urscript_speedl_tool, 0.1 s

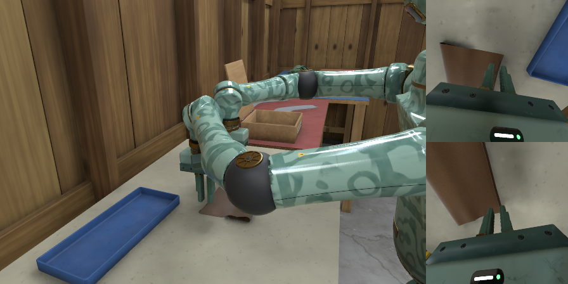R 36 382 843, 0 100 0, -92 0 39, 14. L -26 389 686, 0 100 0, -93 0 36, 14. Base. Camera 423, -1 34 94, 100 2 0

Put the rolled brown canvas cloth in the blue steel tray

speedl(in_tool([-0.176, -0.074, -0.128, 0.00, 0.00, 0.00]), a=5) # right
rq_move(223) # right
speedl(in_tool([-0.096, -0.119, -0.083, 0.00, 0.00, 0.00]), a=5) # left
rq_move(183) # left
set_base([0.000, 0.000, 0.00])
